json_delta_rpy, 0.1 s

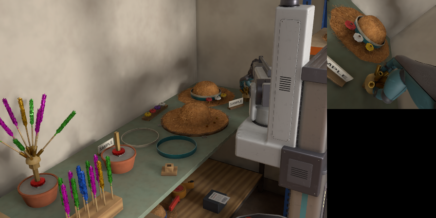R 430 -639 827, -7 -16 -98, 91 -41 0, 34, tips 15 20 122, 24 68 123, 6 70 123, -9 30 73, -17 31 64. Base. Camera -449 1475 1696, 54 -74 -40, -82 -57 -5

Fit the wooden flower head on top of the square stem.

{"arm": {"position": {"x": 1.2, "y": 3.6, "z": 14.0}, "rotation": {"roll": -1.5, "pitch": 0.5, "yaw": -0.3}, "grip": 0.21, "thumb": {"thumb_x": -0.1, "thumb_y": 1.3, "thumb_z": 0.0}, "ring": {"ring_x": 0.1, "ring_y": -0.3, "ring_z": -1.2}}}
